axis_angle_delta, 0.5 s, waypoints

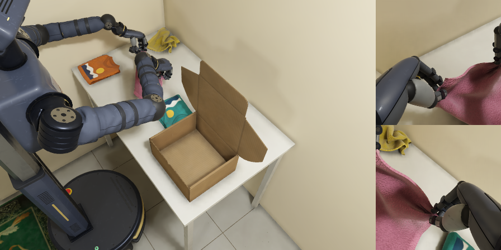R 594 138 878, 4 10 -99, 99 14 6, 3, tips 16 33 126, 21 51 126, 3 50 127, -12 47 121, -28 49 110. L 588 308 908, 4 -35 -93, -99 9 -8, 2, tips 17 -36 124, 21 -54 126, 4 -52 125, -13 -48 122, -28 -49 110. Base. Camera 79 -804 1933, 34 48 -81, 81 -58 0

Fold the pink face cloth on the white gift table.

right position: 0.0 -1.4 5.8; rotation: 0.71 -0.70 0.02 2.7; gripper: 0.0; thumb: 0.0 1.8 -0.5; index: -0.1 -0.8 -0.3; middle: 0.1 -0.6 -0.3; ring: 0.0 0.0 0.0; little: 0.0 0.1 0.0
left position: 0.4 -0.5 4.9; rotation: 0.72 -0.67 -0.18 3.5; gripper: 0.0; thumb: -0.1 -1.0 -0.3; index: -0.1 0.6 -0.2; middle: 0.0 0.2 -0.1; ring: 0.0 0.0 0.0; little: 0.0 0.0 0.0
base: 0.0 0.0 0.0
